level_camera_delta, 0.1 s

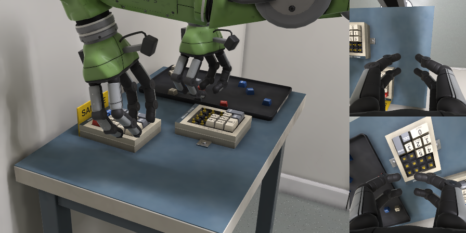R 68 394 903, 6 100 -7, -71 0 -70, 24, tips 18 -20 131, 18 20 131, -18 20 130, -18 -20 131. L -59 351 685, 32 95 -4, -42 11 -90, 30, tips 18 23 146, 18 -23 147, -18 -23 147, -18 23 147. Base. Camera 452, 1 44 90, 100 -2 0

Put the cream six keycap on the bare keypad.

R492501535500447499499t500501500i500499500m500500500r500500500 L500500500500500500499t500500500i500500500m500500500r500500500 B500500500
